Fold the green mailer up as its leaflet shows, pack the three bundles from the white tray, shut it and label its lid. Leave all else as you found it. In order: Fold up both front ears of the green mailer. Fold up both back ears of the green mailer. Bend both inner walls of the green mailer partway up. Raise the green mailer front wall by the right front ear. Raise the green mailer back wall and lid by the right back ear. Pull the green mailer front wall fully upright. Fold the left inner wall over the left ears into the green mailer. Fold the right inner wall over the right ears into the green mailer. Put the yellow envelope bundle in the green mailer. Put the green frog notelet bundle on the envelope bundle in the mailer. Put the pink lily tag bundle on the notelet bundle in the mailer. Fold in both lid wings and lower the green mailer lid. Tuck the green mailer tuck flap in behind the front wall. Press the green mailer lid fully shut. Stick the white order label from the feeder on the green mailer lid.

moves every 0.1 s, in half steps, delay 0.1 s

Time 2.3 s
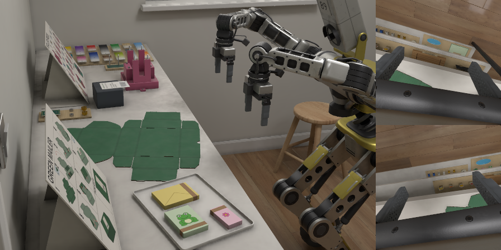C525 R537664717500600500532500405110e572620779 L558665619500600500532500405110e625620595

hold
R500496500 L500496500
R500488500e500488500 L500488500e500488500
R500476500e500476500 L500478500e500476500
R500466500e500466500 L500466500e500466500
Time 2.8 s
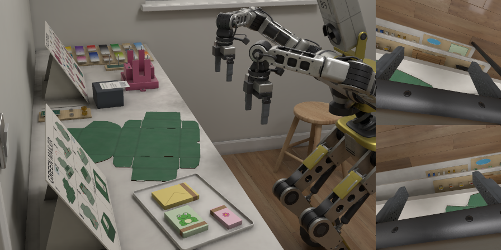C525 R537662717500600500532500405110e572619779 L558663619500600500532500405110e625619595

R500458500e500460500 L500458500e500460500
R500448500e502454499 L500448500e499454503
R500450500e502456499 L500450500e499456503
R500460500e500460500 L500460500e500462500
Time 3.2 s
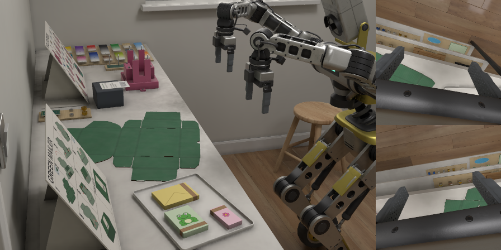C525 R537651717500600500532500405110e572608779 L558651619500600500532500405110e625608596

R500464500e498462501 L500464500e499462498
R500460500e500460500 L500458500e500458500
R500460500e500460500 L500458500e500458500
R500460500e500460500 L500460500e500460500
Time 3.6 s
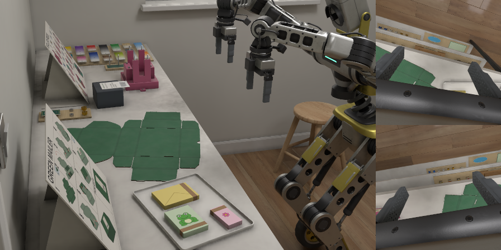C525 R537642717500600500532500405110e572599779 L558642619500600500532500405110e625599596

R500462500e500460500 L500464500e500462500
R500462500e500460500 L500462500e500462500
R500460500e500460500 L500460500e500460500
R500460500e500460500 L500460500e500460500
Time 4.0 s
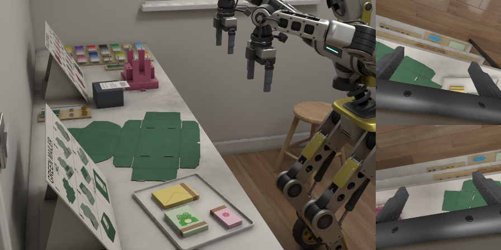C525 R537633717500600500532500405110e572590779 L558634619500600500532500405110e625591596

R500462500e500462500 L500462500e500460500
R500462500e500462500 L500462500e500462500
R500464500e500462500 L500462500e500462500
R500464500e500462500 L500464500e500462500
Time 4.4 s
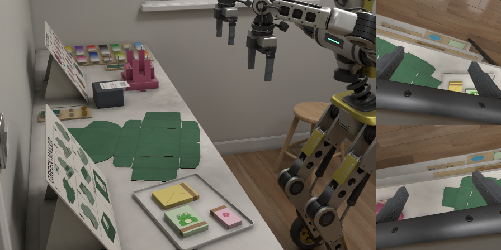C525 R537625717500600500532500405110e572584779 L558626619500600500532500405110e625584596

R500464500e500462500 L500464500e500462500
R500468500e498464501 L500468500e501464497
R500478500e497470502 L500478500e499470496
R500490500
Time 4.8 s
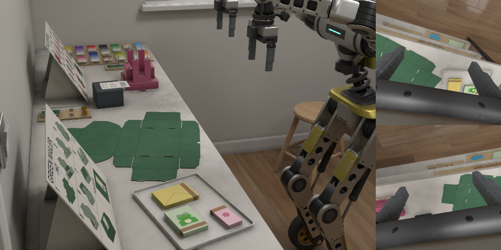C525 R537618717500600500532500405110e572574779 L558618619500600500532500405110e625574595

hold
hold
L500496500
hold
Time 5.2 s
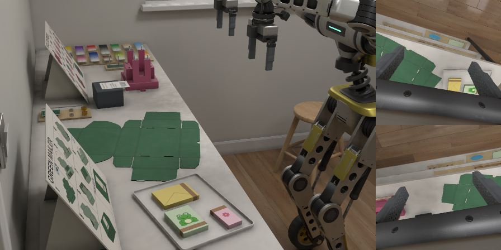C525 R537618717500600500532500405110e572574779 L558618619500600500532500405110e625574595

hold
R501500497
R503502493496504498500
R509504484492508496500
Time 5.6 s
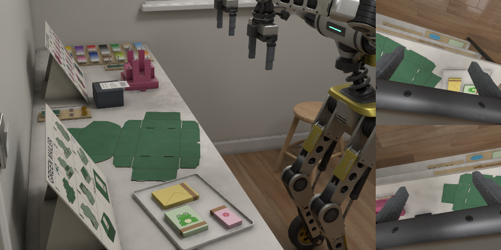C525 R537618716500600499531499405110e572573779 L558618619500600500532500405110e625574595

R513506477487512492500
R518508466483516490500e499504503
R524510457478522486500e499502503
R530506448475526481500e499504503
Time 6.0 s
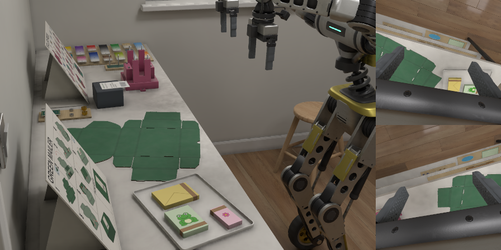C525 R541620709507599486518485403110e572575779 L558618619500600500532500405110e625574595

R532504441471532476500e497510502
R535498435470538470500e495514503
R539490430470544463500e495514506
R541482426468548454500e495514506
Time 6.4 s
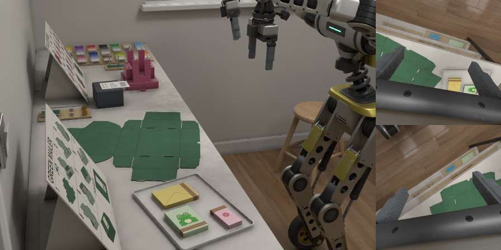C525 R549619695521589461484463408110e571577780 L558618619500600500532500405110e625574595

R538474425468552447500e496516508
R534466426470558438500e497514507
R528456427472562427500
R517448430473564419500
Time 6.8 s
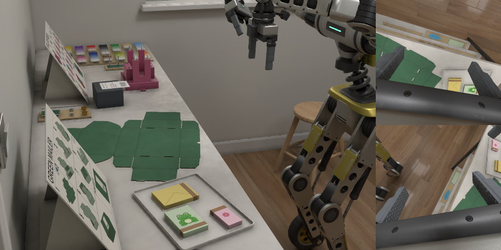C525 R556613680533568434438463431110e570579781 L558618619500600500532500405110e625574595

R503442437477564409500
R487442446480564400500e496520508
R471446454482562393500e498516508
R457456466485562386500
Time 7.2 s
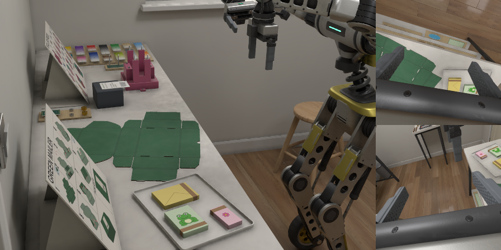C525 R556601667529531410405515474110e569584782 L558618619500600500532500405110e625574595

R443470476486560381500
R430486487487560375500
R422506496488558373500
R419530505489558371500
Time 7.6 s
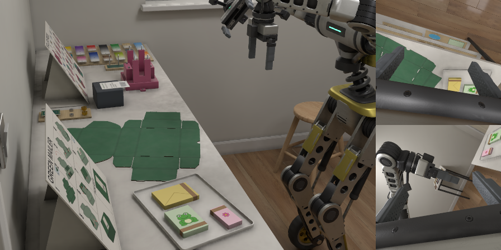C525 R542596662500507400452588506110e568588784 L558618619500600500532500405110e625574595

R421556516489560371500
R429580527492564375500
R443600534494564378500e496518501
R462612540496564384500
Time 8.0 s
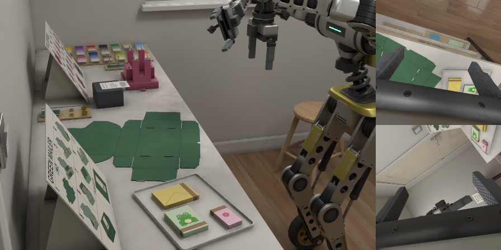C525 R525613668461522410557582495110e567593785 L558618619500600500532500405110e625574595

R482622549500564391500
R502626557505564397500e497512499
R521620563508564405500e498508497
R540614565512564414500
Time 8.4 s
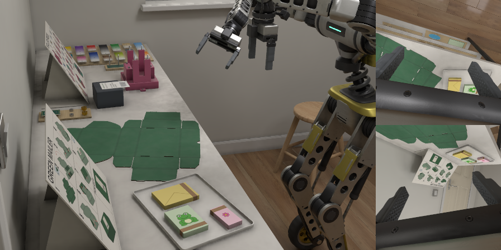C525 R524637678453555430588527462110e567596785 L558618619500600500532500405110e625574595

R553604566517560423500
R561590565520556430500
R567574563520552438500
R569560562521548446500
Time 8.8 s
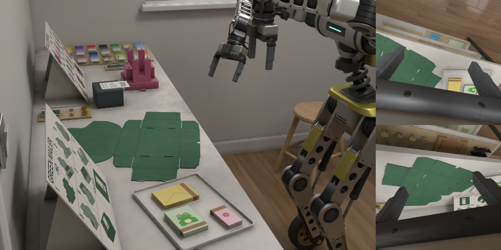C525 R538660694472587461562486423110e566599785 L558618619500600500532500405110e625574595

R566548557524542454500
R561538550523536460500
R556526542522528468500
R547518536517522476500e499512498
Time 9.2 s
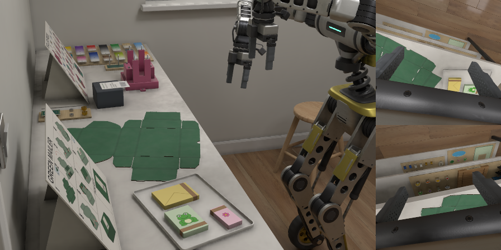C525 R552669705492598482533486407110e566600785 L558618619500600500532500405110e625574595

R536512528514518481500
R525508522511514485500
R516504513509508492500
R506502505
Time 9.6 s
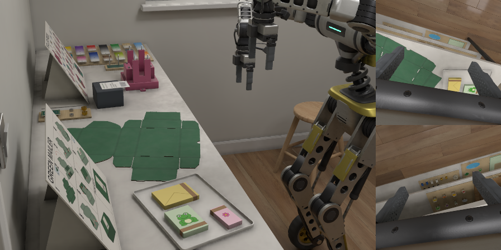C525 R557671710501600491522491403110e566602785 L558618619500600500532500405110e625574595

hold
hold
hold
B500500506
B500500518
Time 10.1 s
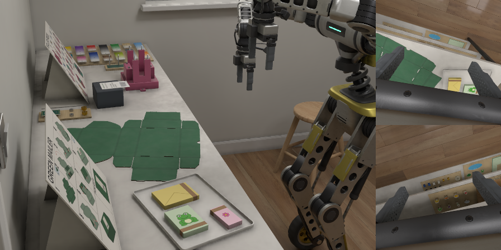C525 R558671710502600492522492403110e566602785 L558618619500600500532500405110e625574595

R501500497 B500500534
L502500496 B500500549
B500500560
B500500566
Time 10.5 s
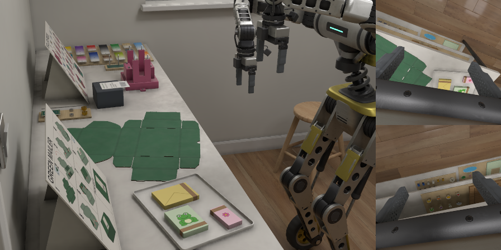C525 R558671700503600492531491405110e558602775 L567618610500600500541500409110e636574592

B500500567
B500500564
B500500557
R500500500 B500500546
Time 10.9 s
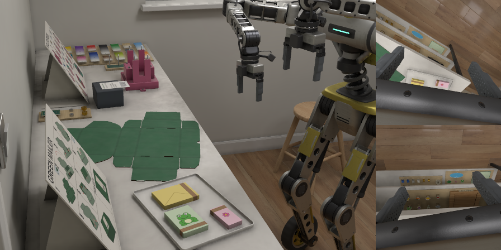C525 R560671679504600493549492413110e546602753 L587618592500600500559500419110e659574589

B500500532
L498500501 B500500515
R499500503 L497500502 B504500503
B513500499
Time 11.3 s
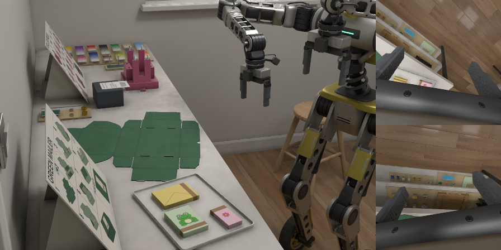C525 R563671669505600493558492419110e541602740 L599618585500600500567500426110e670574589

B524500499
B535500500
B545500501
B553500501
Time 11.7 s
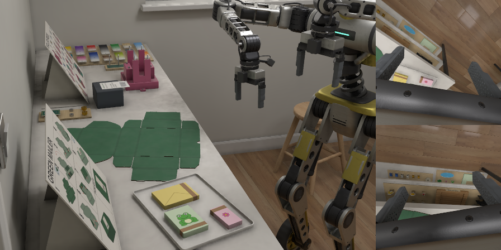C525 R554671661505600493558491419110e530602731 L590618578500600500567500425110e659574580

B559500501
B563500500
B565500500
B565500501
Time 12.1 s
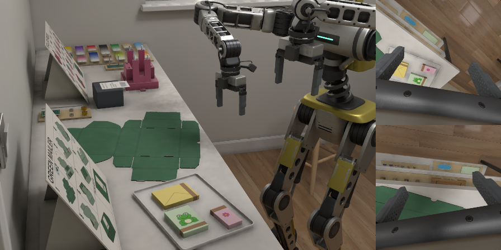C525 R534671643505600493558491419110e510602713 L570618560500600500567500426110e639574561

B562500501
B557500500
B551500500
B544500501
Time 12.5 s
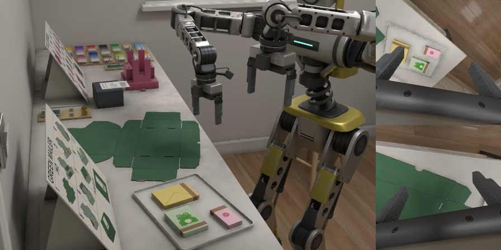C525 R516671627505600493558491419110e494602699 L552618544500600500567500426110e624574548

B535500501
B524500500
B512500500
B503500497
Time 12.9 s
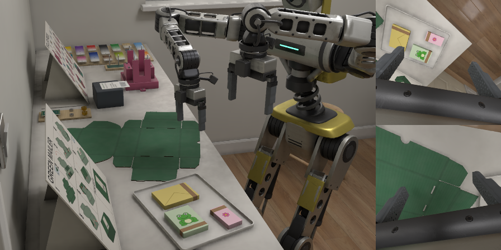C525 R504671616505600493558491419110e482602688 L540618533500600500567500426110e612574537

B499500488
B499500475
R498500501 B500500462
L497500502 B501500450
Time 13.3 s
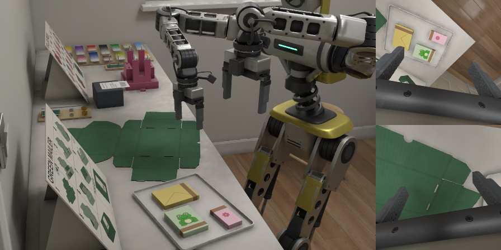C525 R503671620505600493555492417110e484602692 L536618535500600500564500423110e607574537

R498500501 B501500441
L498500501 B500500434
R499500503500502500500 B500500429
B500500426
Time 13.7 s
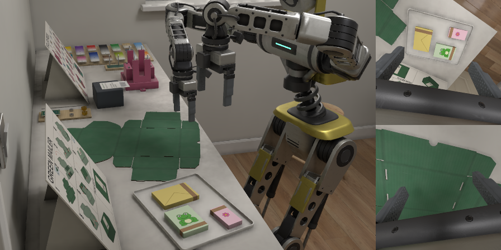C525 R499671638503600492540491409110e493602713 L516618548500600500550500413110e587574538

B500500426
B500500428
B500500433
L500500500 B500500440
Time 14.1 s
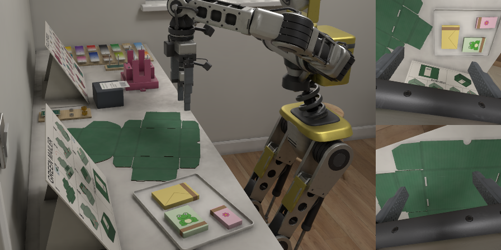C525 R499671664501600491515491401110e514602741 L494618573500600500527500404110e557574546

B500500448
R499500498 B500500459
B500500471
R501500497 L501500497 B500500484
